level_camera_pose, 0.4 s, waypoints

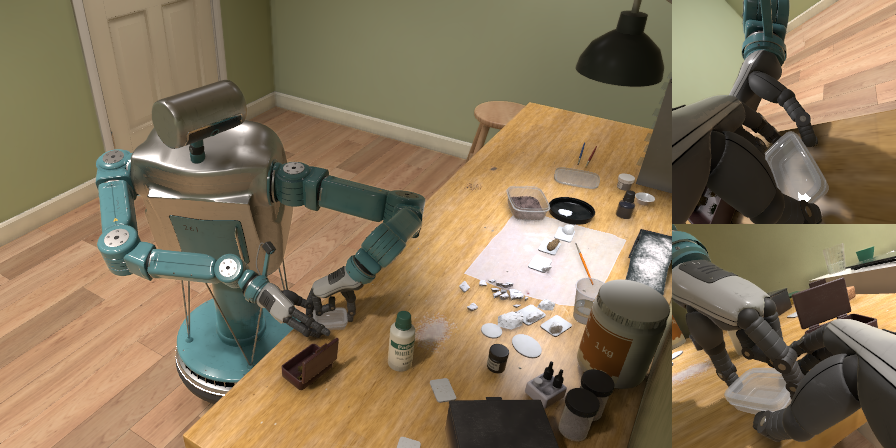R -28 885 968, 88 47 8, 16 -15 -97, 59, tips 16 19 125, 22 108 123, 4 78 126. L -6 880 966, 0 100 -2, 100 0 6, 46, tips 15 -5 124, 15 -88 125, 6 -44 63. Camera 901, 0 55 83, 100 -1 0
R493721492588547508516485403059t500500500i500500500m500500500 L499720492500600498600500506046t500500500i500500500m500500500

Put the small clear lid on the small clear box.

R493722492588547508516485402057t500502500i500501500m499499500 L499719492500600498600500506032t500493500i500507500
